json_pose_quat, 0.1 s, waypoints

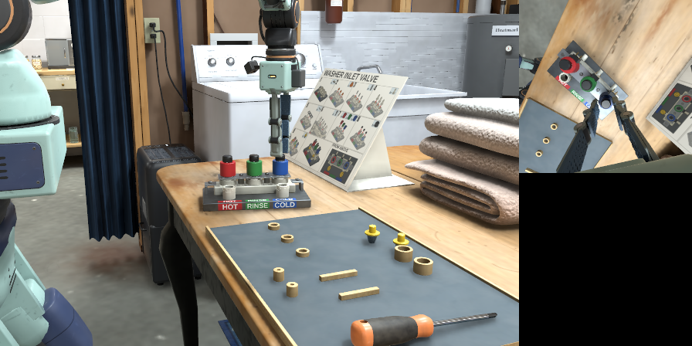R 533 293 885, 0 0 -100, 65 76 0, 31. Camera 160 -765 1112, 28 93 -25, 96 -29 0
{"arm": {"position": [0.533, 0.293, 0.885], "rotation": [0.001, -0.349, -0.937, 0.000], "gripper": 0.031}}

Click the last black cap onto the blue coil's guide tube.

{"arm": {"position": [0.533, 0.293, 0.877], "rotation": [0.005, -0.351, -0.936, 0.002]}}
